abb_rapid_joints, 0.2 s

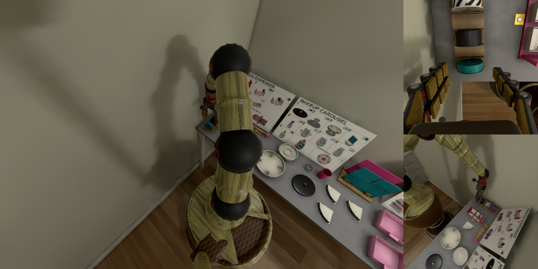R joints 40 21 33 87 0 39 45, 475 -373 113, -1 0 -100, -100 -10 1, 76. Torso joints 252. Base. Camera 30 137 931, 40 -38 -83, -69 -72 0
MoveAbsJ [40.0,20.9,33.3,86.8,-0.3,39.4,44.8], vmax, fine, tool0;
g_MoveTo 75.7;
Set_torso [251.8];
Set_base [0.0,0.0,0.0];

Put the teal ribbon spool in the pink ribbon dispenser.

MoveAbsJ [39.9,21.1,33.6,86.7,0.1,38.6,44.3], vmax, fine, tool0;
Set_base [-0.1,0.0,0.0];
